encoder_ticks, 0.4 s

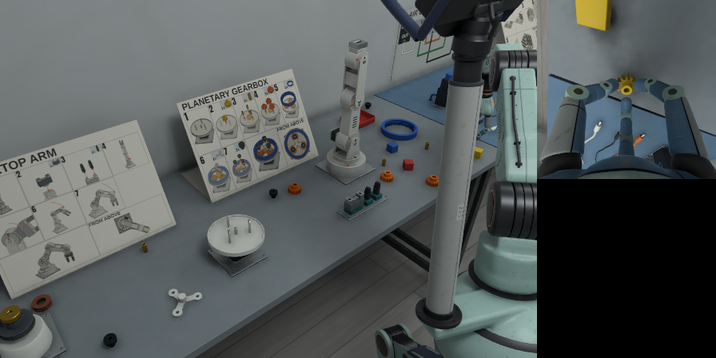R joints 32 47 57 7 66 -54, 535 -337 813, 0 1 -100, 94 34 0, 26, tips 0 -21 147, 18 10 146, -19 10 147. Torso joints 147. Base. Camera -596 687 1586, 79 -20 -58, -26 -97 -1
2409,2578,2702,2127,2803,1436,26,0,-21,147,18,10,146,-19,10,147,147,0,0,2048

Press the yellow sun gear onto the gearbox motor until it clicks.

2409,2581,2704,2127,2797,1436,25,0,-19,147,16,9,146,-16,9,147,147,0,0,2048
